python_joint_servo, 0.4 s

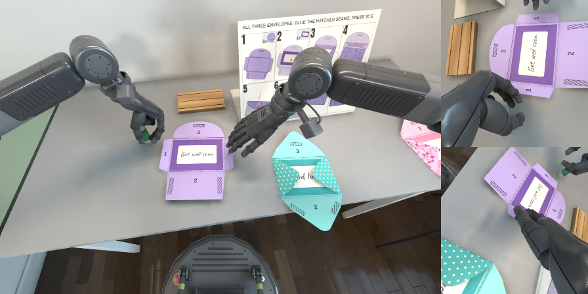R joints 96 44 -88 113 94 -74 -20, 419 -129 69, 0 -34 -94, 2 94 -34, 30, tips 56 103 75, 27 144 97, 4 153 102, -18 145 97, -40 123 85. L joints 86 51 -74 106 90 -87 5, 440 206 74, -39 27 -88, -54 71 45, 15, tips 15 -32 124, 24 -62 125, 6 -62 125, -10 -40 66, -21 -39 60. Torso joints 186. Base. Head 0 49. Camera 148 0 494, 53 0 -85, 0 -100 0
right.servo_j([1.684, 0.769, -1.543, 1.979, 1.634, -1.298, -0.356])
right.gripper.move(0.030)
right.move_thumb(0.056, 0.103, 0.075)
right.move_index(0.027, 0.144, 0.097)
right.move_middle(0.004, 0.153, 0.102)
right.move_ring(-0.018, 0.145, 0.097)
right.move_little(-0.040, 0.123, 0.085)
left.servo_j([1.498, 0.889, -1.285, 1.843, 1.578, -1.526, 0.086])
left.gripper.move(0.015)
left.move_thumb(0.015, -0.032, 0.124)
left.move_index(0.024, -0.062, 0.125)
left.move_middle(0.006, -0.062, 0.125)
left.move_ring(-0.010, -0.040, 0.066)
left.move_little(-0.021, -0.039, 0.060)
torso.move(0.186)
base.move(0.000, 0.000, 0.000)
head.move(-0.001, 0.851)

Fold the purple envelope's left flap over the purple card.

right.servo_j([1.685, 0.768, -1.543, 1.978, 1.634, -1.299, -0.356])
right.move_thumb(0.056, 0.104, 0.075)
left.servo_j([1.436, 1.088, -1.262, 1.934, 1.657, -1.400, -0.325])
